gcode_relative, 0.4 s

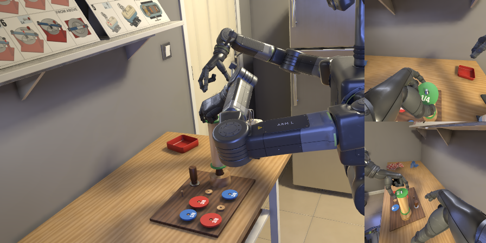R 478 -308 355, -29 41 -87, 81 58 0, 96, tips 15 -12 123, 24 105 124, 6 106 125, -10 40 68, -22 38 63. L 469 -129 281, 11 -50 -86, -97 -23 1, 39, tips 15 -10 124, 15 -83 125, 6 -45 63, -10 -42 56, -22 -41 51. Base. Camera 196 1092 751, 29 -89 -35, -96 -26 -12

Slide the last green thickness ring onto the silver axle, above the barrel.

T1 G91 G1 X13.2 Y16.5 Z-17.2 A-1.0 B-1.9 C4.7 S80.5
T1 M100 (thumb) 0.2 11.2 1.1
T1 M100 (index) 0.3 -15.2 0.8
T1 M100 (middle) 0.6 -12.1 0.0
T1 M100 (ring) 0.0 0.5 -1.3
T1 M100 (little) 0.7 -0.2 -1.3
T2 G91 G1 X0.0 Y0.0 Z0.0 A0.0 B0.0 C0.0 S36.8
T2 M100 (thumb) -0.7 16.4 1.7
T2 M100 (index) -1.1 -15.9 1.8
